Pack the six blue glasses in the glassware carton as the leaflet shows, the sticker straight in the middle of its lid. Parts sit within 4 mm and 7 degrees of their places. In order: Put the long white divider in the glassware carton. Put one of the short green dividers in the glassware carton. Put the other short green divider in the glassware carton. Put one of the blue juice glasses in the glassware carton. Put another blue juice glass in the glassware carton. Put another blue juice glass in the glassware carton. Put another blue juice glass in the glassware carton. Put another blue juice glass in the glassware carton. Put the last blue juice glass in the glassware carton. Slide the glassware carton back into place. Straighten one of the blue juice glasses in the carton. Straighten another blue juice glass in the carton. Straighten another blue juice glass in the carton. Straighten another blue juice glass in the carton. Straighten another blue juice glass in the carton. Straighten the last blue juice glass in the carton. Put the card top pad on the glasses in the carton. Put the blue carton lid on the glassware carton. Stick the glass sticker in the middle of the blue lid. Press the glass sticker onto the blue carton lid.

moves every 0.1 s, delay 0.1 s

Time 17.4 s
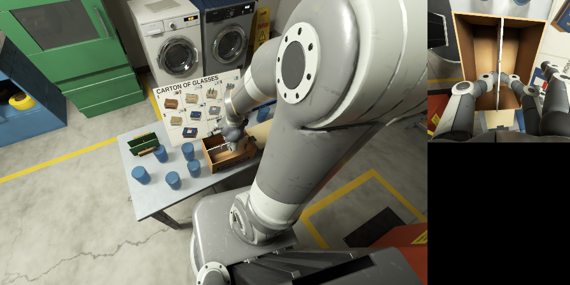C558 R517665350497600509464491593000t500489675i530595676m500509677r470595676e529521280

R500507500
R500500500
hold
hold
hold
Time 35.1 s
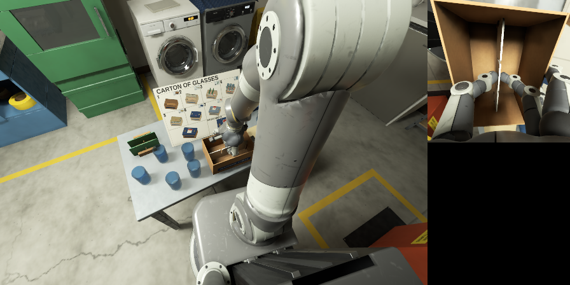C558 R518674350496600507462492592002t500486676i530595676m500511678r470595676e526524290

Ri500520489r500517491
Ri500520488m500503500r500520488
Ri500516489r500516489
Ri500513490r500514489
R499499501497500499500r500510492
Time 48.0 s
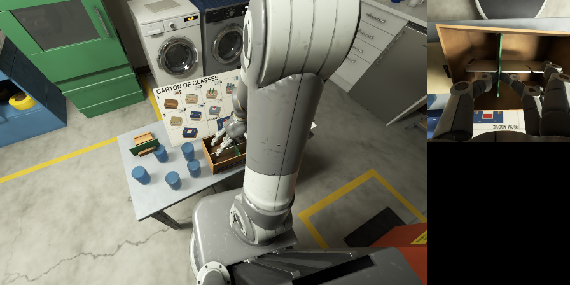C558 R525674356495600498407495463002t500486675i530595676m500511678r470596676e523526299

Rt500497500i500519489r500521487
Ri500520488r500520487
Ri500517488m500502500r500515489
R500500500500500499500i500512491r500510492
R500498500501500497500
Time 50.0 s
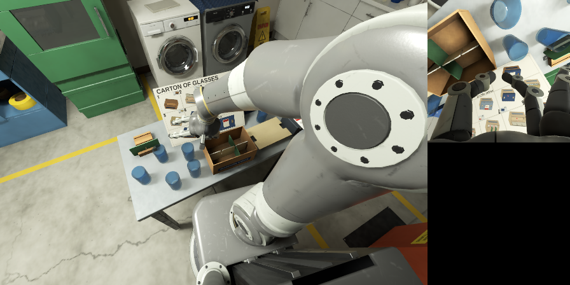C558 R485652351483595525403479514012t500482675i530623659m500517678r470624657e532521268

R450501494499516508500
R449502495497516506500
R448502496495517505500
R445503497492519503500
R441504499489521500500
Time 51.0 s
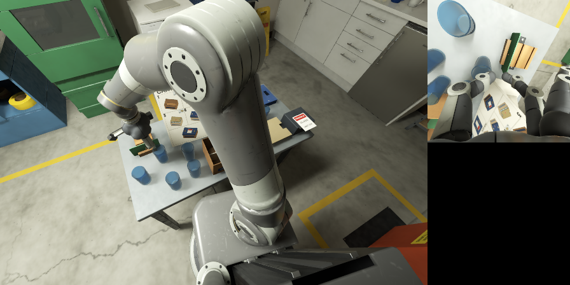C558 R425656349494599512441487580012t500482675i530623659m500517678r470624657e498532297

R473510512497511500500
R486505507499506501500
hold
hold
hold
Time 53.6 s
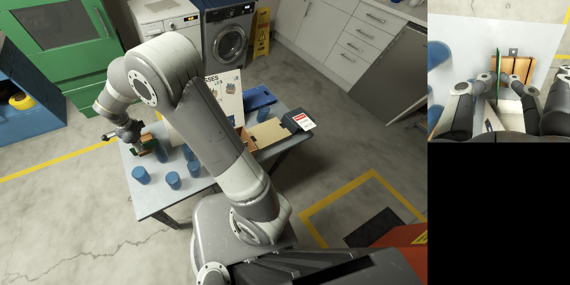C558 R412675354497600506455493589001t500486676i530622660m500510679r470624657e481545308

Rt500506497i500499500m500489494r500495504
Rt500510495i500496503m500482491r500493506
Rt500511495i500493506m500482491r500492506
Rt500511495i500494504r500492506
R500496500i500496503r500492506
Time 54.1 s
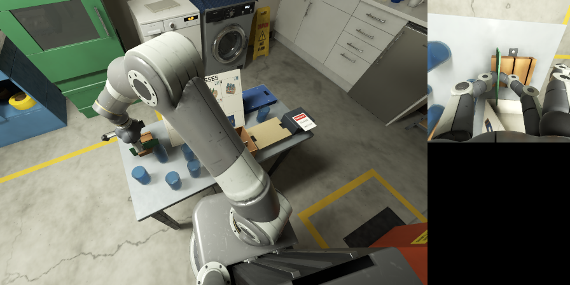C558 R412675354497600506455493589000t500487675i530614666m500508677r470617663e481545308

R500488500i500496503r500492505
R500481500i500494504r500492505
R500478500i500497502r500492505
R500473500500501500500r500492505
R500466500500503500500i500499500r500492504
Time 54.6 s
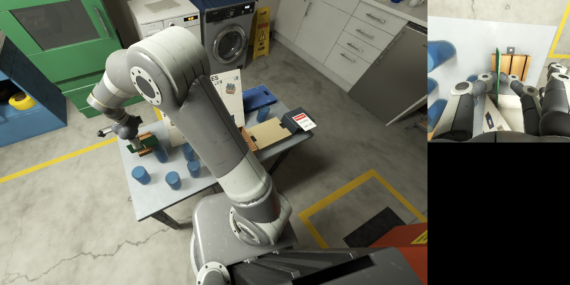C558 R412666354497600507455493589000t500487675i530607671m500508677r470605671e484543306

R505457499503507504500r500492504
R512451498508513509500i500498501r500493503
R522452497510516513500i500495503
R531462497510516515500
R537471497510515516500
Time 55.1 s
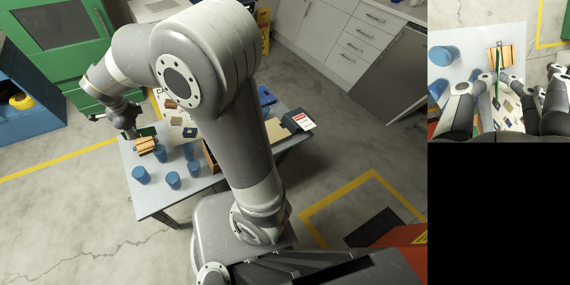C558 R418642353484597520477476594000t500487675i530604673m500508677r470595675e499530293

R543479496510514517500
R550484496508515517500
R556490497505517516500
R560496497501517514500
R562501497496518510500
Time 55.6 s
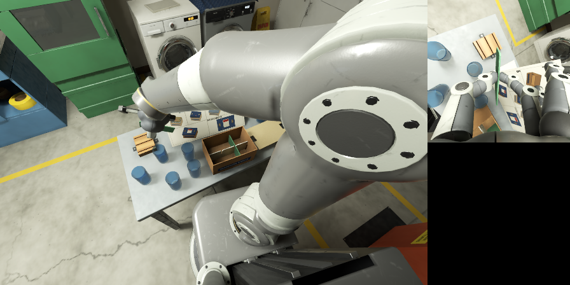C558 R445633352464584541516462591000t500487675i530601674m500508677r470595676e528521270

R563503497490519504500
R561505498485520498500
R559508499482520493500
R556511500480520489500e494499507
R553513501479520487500
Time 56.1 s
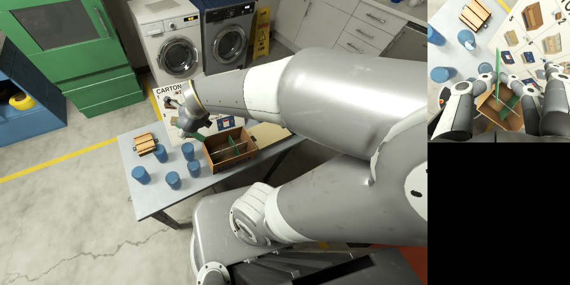C558 R479636350477592533549482585000t500487675i530601674m500508677r470595676e543522258

R550515501481520486500
R547518500484519485500
R540517500488516488500
R530514500493512492500
R518509500496507495500
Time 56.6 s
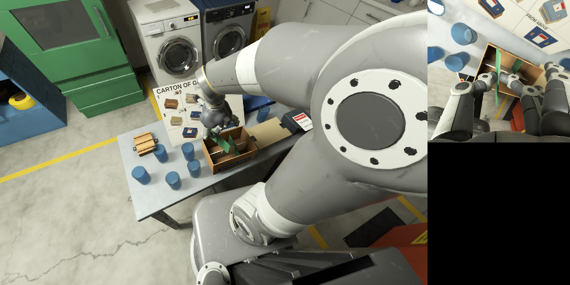C558 R504644349504600508573492567000t500487675i530601674m500508677r470595676e535521267

hold
R500500501500500499500
hold
R500500500
R500503500
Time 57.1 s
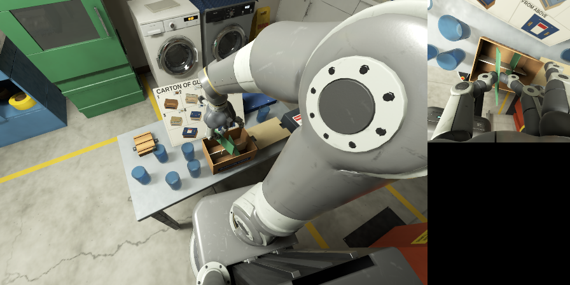C558 R507646349507600506576491565000t500487675i530601674m500508677r470595676e533521270

R501507500501499499500
R501509500
R500509500
R500508501500503500500
R501507501500508500500
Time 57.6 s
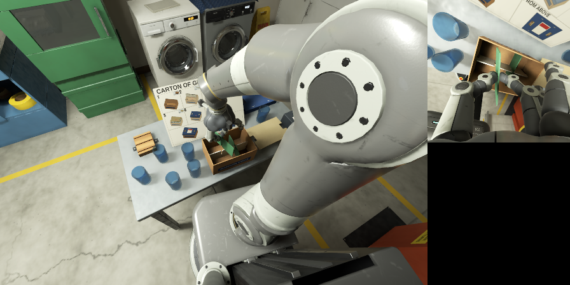C558 R507650349508599506575490565000t500487675i530601674m500508677r470595676e531521272

R502507501501513500500
R502508501501516500500
R502509501500516500500
R502510501500513500500
R501510501500509500500
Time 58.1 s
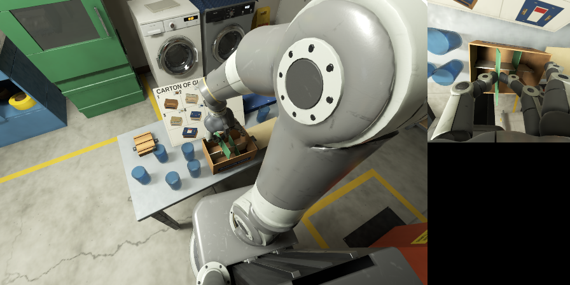C558 R508654350509599504589490543000t500487675i530601674m500508677r470595676e528521276

R501509500500505500500
R500508500
R500508500
R500510500
R500513500
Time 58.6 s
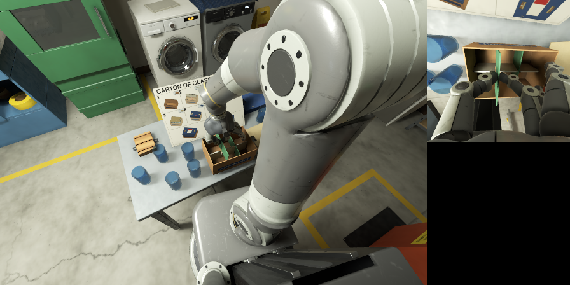C558 R508659350510599504592489538000t500487675i530601674m500508677r470595676e526522280

R500516500
R500518500
R500518500
R500516500
R501514500500500501500
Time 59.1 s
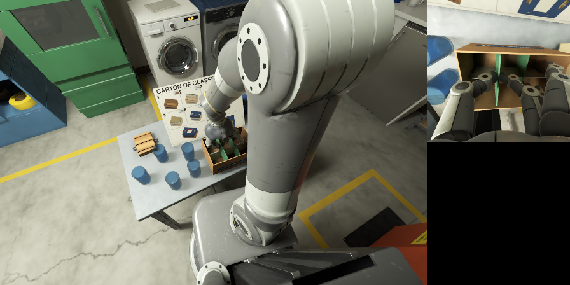C558 R508669350510599504592489538000t500487675i530601674m500508677r470595676e521523287

R501511500499500503500
R501508500499500503500
R501508500499500503500
R500506500
R500502501500500501500
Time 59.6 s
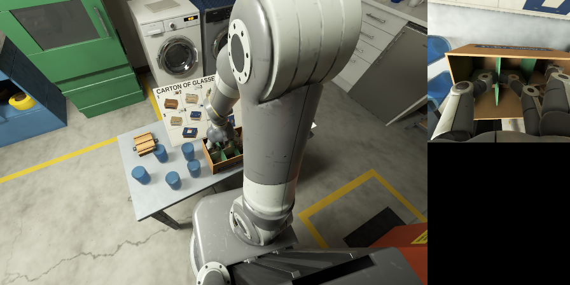C558 R509674350506600502592494538000t500487675i530601674m500508677r470595676e519525293

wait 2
Rm500484493
Rt500505498m500492497
Rt500499500m500501500
Rt500498500m500501500
Rt500497500m500503500
Rt500496500m500503500
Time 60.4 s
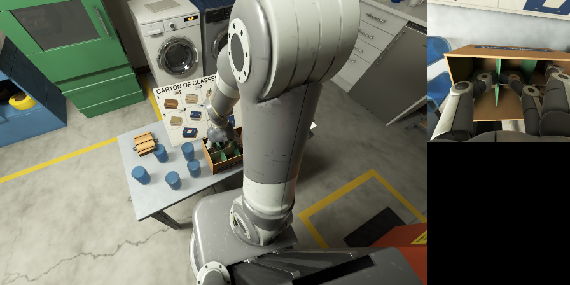C558 R509674350505600502592494538001t500486675i530601674m500510678r470595676e519525293

Rt500495500i500508495m500506500r500510495
Rt500497500i500513491r500519489
Ri500514491m500504500r500518490
Ri500514490r500518488
Ri500511491r500513491
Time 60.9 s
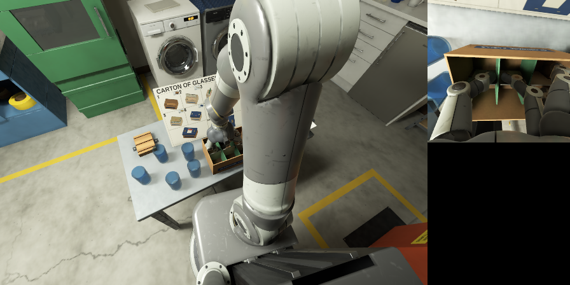C558 R509674350505600502592494538011t500481675i530612667m500516678r470610667e519525293

R500499500499500502500i500507494
R500497500498500504500i500505496r500505496
R501492500498500504500
R501486500
R500479499500500501500t500500501
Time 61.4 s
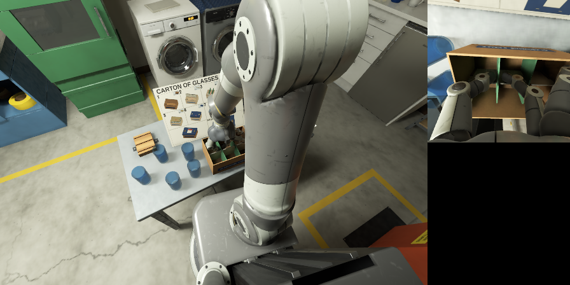C558 R509673350501600500593499538012t500481675i530623659m500516678r470624658e521524292

R500473500
R502469501501499500500
R504468502502496499500
R515472507506491497500
R532479515512486496500
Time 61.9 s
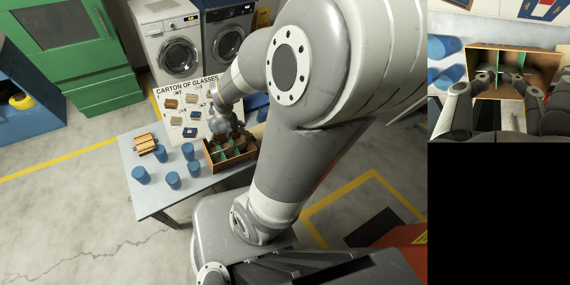C558 R510658351500600502591499540012t500481676i530624657m500516678r470624657e528521279

R544488520516482495500
R550495523518481494500
R549499527517482492500
R548500531513484490500
R542501538506485489500
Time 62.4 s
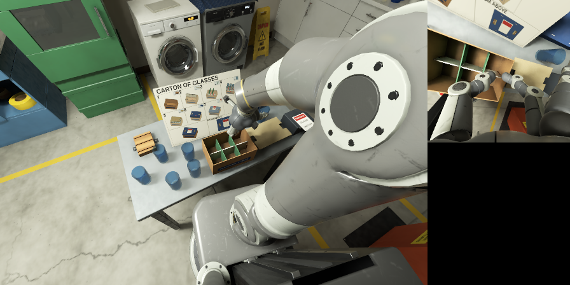C558 R532651362505595531573476563012t500481676i530624657m500516678r470624657e535521267

R535501546498486487500
R530502550492487486500
R527504549487488487500
R527506546485489487500
R528508541485489488500
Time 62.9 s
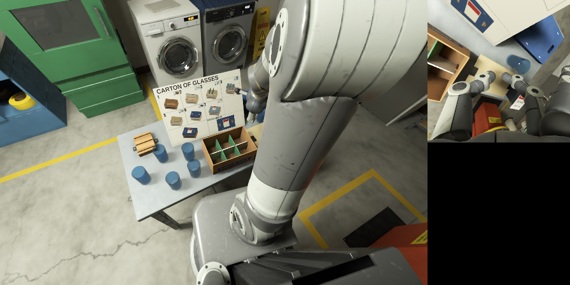C558 R552652386517595527547468582012t500481676i530624657m500516678r470624657e528524292

R526508533487490491500
R522506524492492494500
R514504515496494496500
R505502506
R501500501
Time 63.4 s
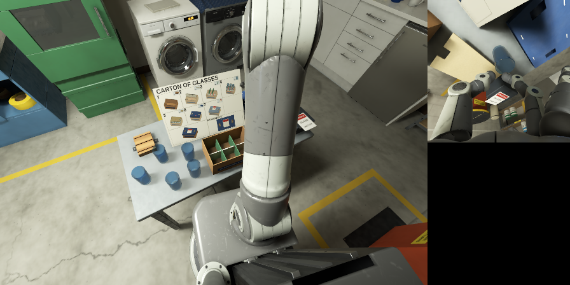C558 R564656402528595511528481594012t500481676i530624657m500516678r470624657e524534315

hold
hold
R503512497t500498500m500503500e496503504
R506523495501500499500
R505524496m500502500
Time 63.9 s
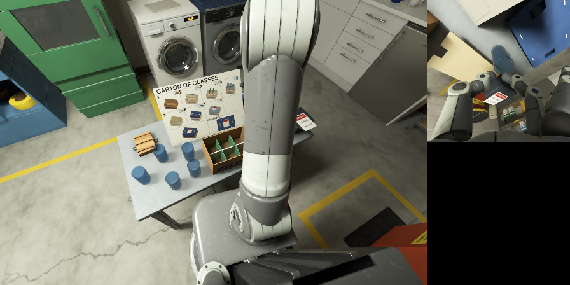C558 R565657402529595511527481594013t500481676i530624657m500517678r470624657e524534317

R502518498
R500515499
R500513500
R500508500
hold
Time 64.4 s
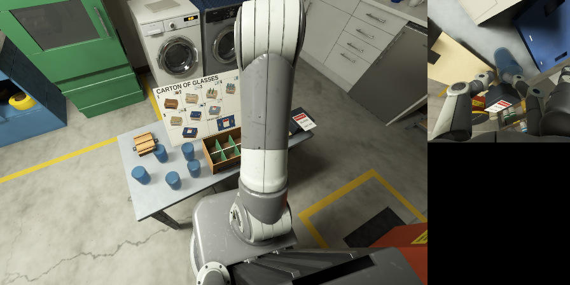C558 R566668401529595512527480594016t500479676i530624657m500519678r470624657e523537322

hold
hold
hold
Rt500506500m500495500
hold
Rt500506500m500495500
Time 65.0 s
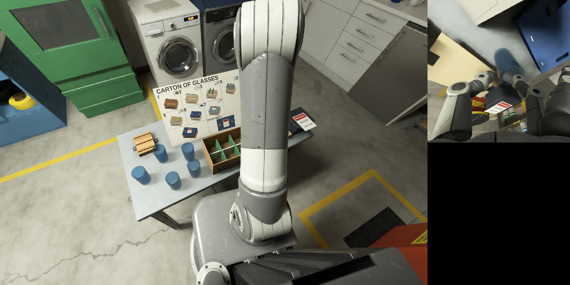C558 R566668401529595512527480594015t500480676i530624657m500518678r470624657e523538322

Rt500506500m500495500
Rt500506500m500495500
Rt500506500m500495500
Rt500502499m500497499
Rt500508496i500497503m500487494r500497502
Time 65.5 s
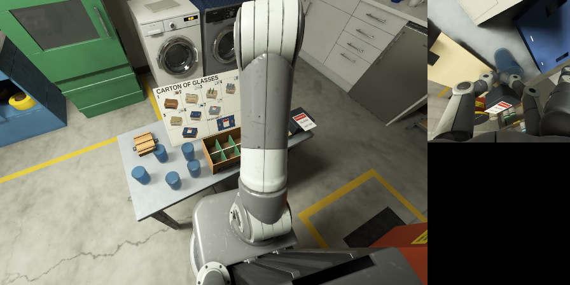C558 R566668401529595512527480594000t500488677i530624657m500512679r470624657e523538322

R500498500t500514492i500493506m500476487r500493506
R500494500t500518490i500493506m500472484r500493506
R500487500t500517491i500492506m500473485r500492506
R500480500t500517491i500492506m500472485r500492506
R495473499500506500500t500517492i500492506r500492506
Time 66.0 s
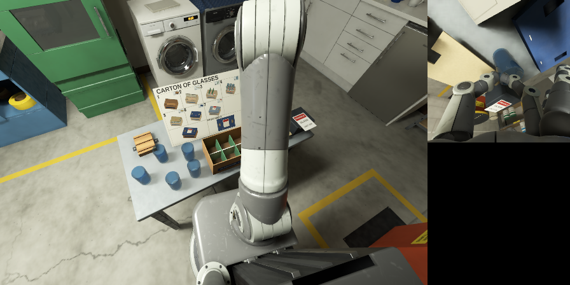C558 R566666400529595512527480594000t500490675i530617663m500510677r470617664e523537320

R485468498500516500500i500492505r500492505
R476465497500524500500i500492505r500492505
R471462494501529500500i500494504r500493504
R469462489500531499500i500493504r500492504
R467465484500531499500
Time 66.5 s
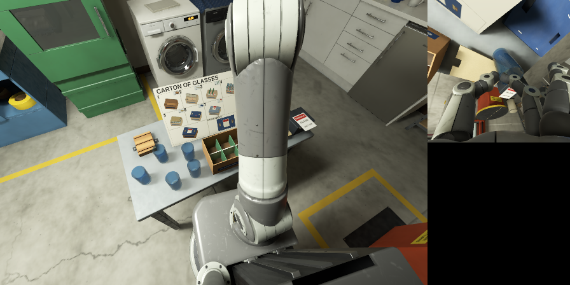C558 R558648399531595503556479580000t500490675i530606671m500510677r470605671e518533313

R465470479500531499500i500498501r500494503
R466476473499531499500i500498501r500494503
R466482468499531499500
R467489464499531500500
R468495461499531500500
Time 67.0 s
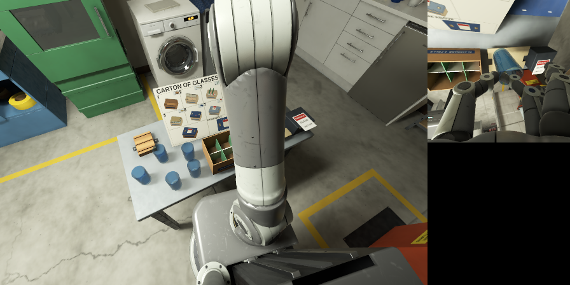C558 R539633386529595486590477536000t500490675i530600674m500510677r470596676e512530304

R470499460499531499500i500498501
R469502460499531499500
R468503460499531500500
R468504460499531500500
R468506461499532500500
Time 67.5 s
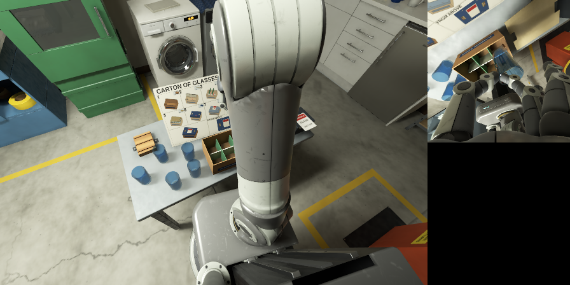C558 R522633364517595472595477480000t500490675i530598675m500510677r470595677e514526294

R467508463499531499500
R468509464499530499500
R471509469499526500500
R478507476499520501500
R486504486499513501500
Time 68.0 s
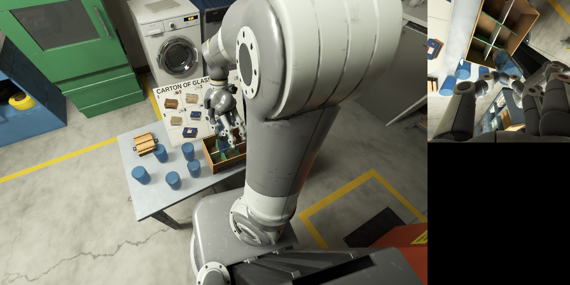C558 R504637345501594467570476433000t500490675i530598675m500510677r470595677e521523284

R494502494
R499500498499501500500
R500500500
hold
R500504501
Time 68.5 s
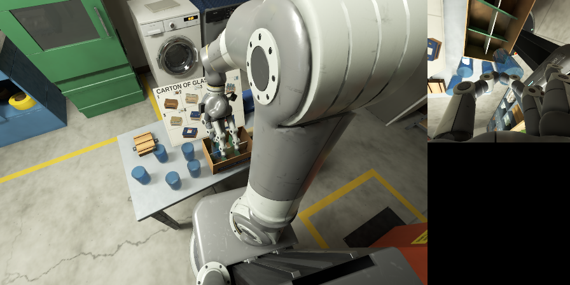C558 R501638341497594466562475426000t500490675i530598675m500510677r470595677e522522282

R500513501499500500500
R500522501498500500500
R500528501
R500532500
R500534499
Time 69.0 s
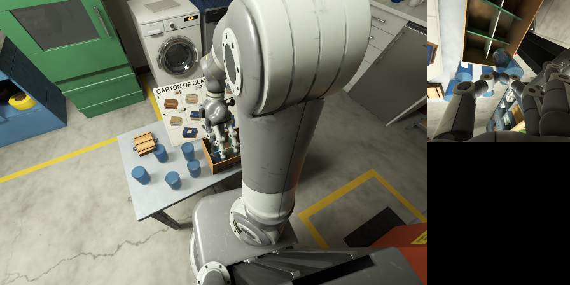C558 R501647341497593464562474426000t500490675i530598675m500510677r470595677e516524287

R500533500
R501529500
R501523500
R500515500
R500510500
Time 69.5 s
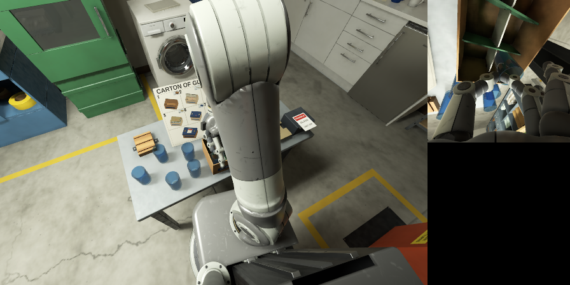C558 R501664341497593464562474426000t500490675i530598675m500510677r470595677e506529297

R501508500
R500506500
hold
hold
hold
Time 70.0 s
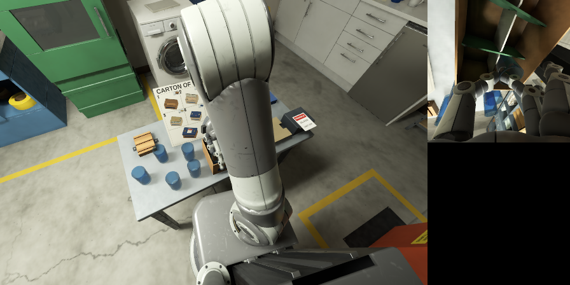C558 R500668341497593464562474426000t500490675i530598675m500510677r470595677e504530299

Rt500508496m500485493
Rt500499500m500499500
Rt500498500m500501500
Rt500498500m500502500
R500501500t500497500m500503500
Rt500494500i500507496m500505500r500509496
Rt500493500i500515491r500517491
Rt500495500i500516490m500502500r500517490
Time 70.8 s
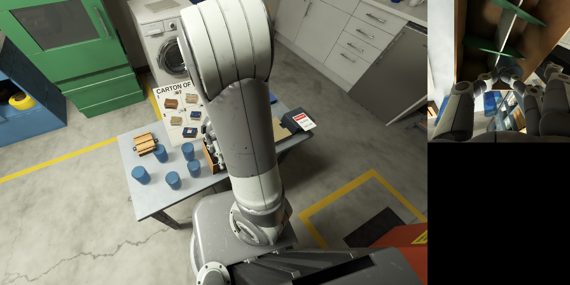C558 R501668341497593464562474426005t500486675i530599675m500515678r470596676e504530299

Ri500515490r500515490
Ri500513490r500513491
R501498500502500502500i500509492r500512491
R501496499507500505500i500505495
R501490499507500506500i500504496r500504496
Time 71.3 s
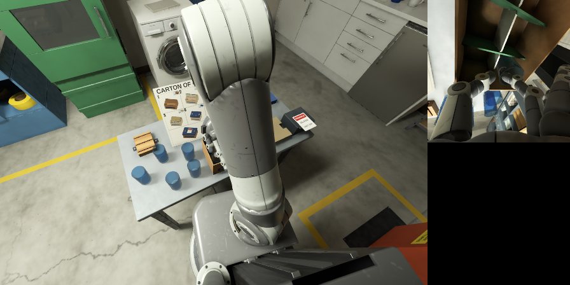C558 R501668341496594465562475426012t500481675i530621660m500517678r470620661e505530299

R501481499504500503500i500505496
R500475501
R499471500i500505496
R496470498499506502500i500502498
R489472496499517504500
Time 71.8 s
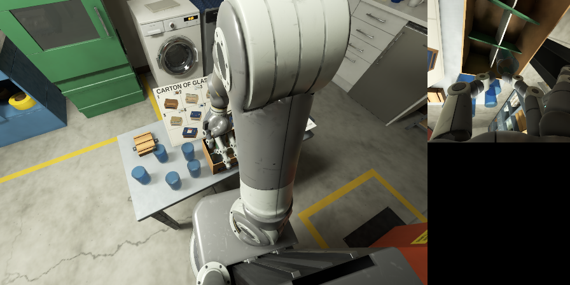C558 R501657341491596472563484424012t500481675i530624657m500517678r470624657e516524288

R480480493499524506500
R472491489497527507500i500502498
R468502488496527508500
R468510489495527509500i500503497
R473515490495525509500
